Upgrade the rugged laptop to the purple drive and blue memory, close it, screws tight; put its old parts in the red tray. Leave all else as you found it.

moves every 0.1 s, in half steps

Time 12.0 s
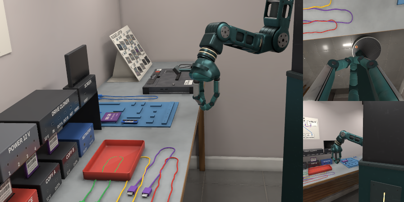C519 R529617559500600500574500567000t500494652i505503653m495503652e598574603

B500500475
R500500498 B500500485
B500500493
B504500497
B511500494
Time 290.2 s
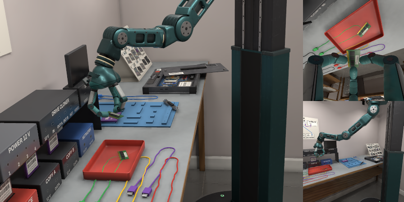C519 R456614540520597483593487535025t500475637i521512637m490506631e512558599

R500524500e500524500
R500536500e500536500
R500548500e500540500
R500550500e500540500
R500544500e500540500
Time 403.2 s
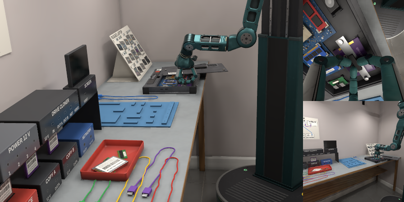C519 R526651743495600502530504405015t500485634i516509636m488507635e599590710

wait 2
Rt500499500i496498498m501499499
Rt500496502i500500499m497502501
Rt500493502i503502500m493504501
Ri504502501m493504502
Rt500496501m494503501
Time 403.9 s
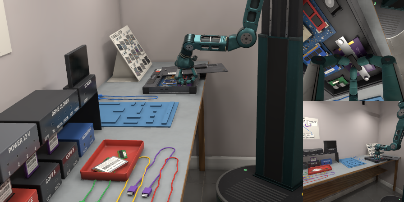C519 R526651743495600502530504405024t500479636i518510636m483510636e599590710

Rm498501501
hold
hold
hold
R500490500
R500476500
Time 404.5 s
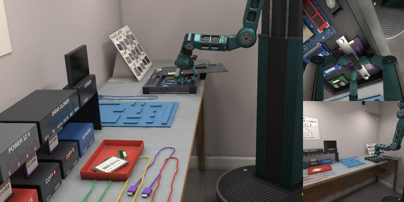C519 R526650743495600502530504405028t500478637i519511636m481511637e599590710

R500452500
R500438500
R500458500
R500486500498500498500
R500498500
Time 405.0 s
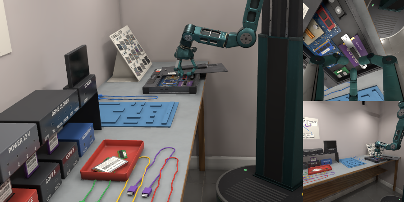C519 R526640743495600502530503405028t500478637i519511636m481511637e598589710

hold
hold
Rt500493506i506503506m494504506
Rt500477515i522513516m477513516
Rt500457517i538522517m461522517
Rt500452510i546526509m455526509
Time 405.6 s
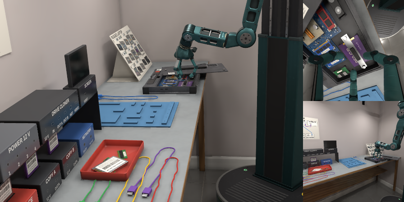C519 R527640743496600502530503405056t500464648i531518648m468518648e598589710

Rt500462502i532518502m469518502
Rt500478498i519511498m481511498
Rm492504498
hold
hold
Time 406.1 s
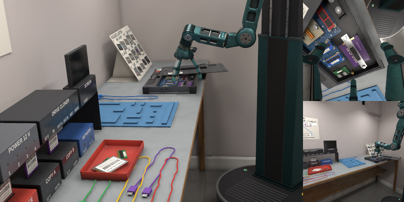C519 R526640743496600502530503405148t500416653i573542653m427542653e598589710

R500490500e500490500
R500474500e500474500
R500460500e500462500
R500452500e500458500
R500450500e500458500
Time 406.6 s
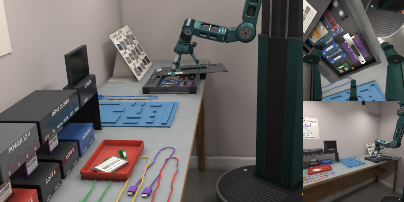C519 R526633743496600502530503405148t500416653i573542653m427542653e598582710

R500454500e500458500
R500460500e500458500
R500472500e502460500
hold
hold
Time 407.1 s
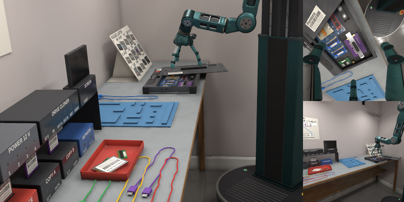C519 R526623743495600502530503405148t500416653i573542653m427542653e598572710

hold
hold
R501502496500496500500t500501500
R499516482500468498500t500506500i495497500m505497500
R496534463503438496500t500512500i490494500m510494500
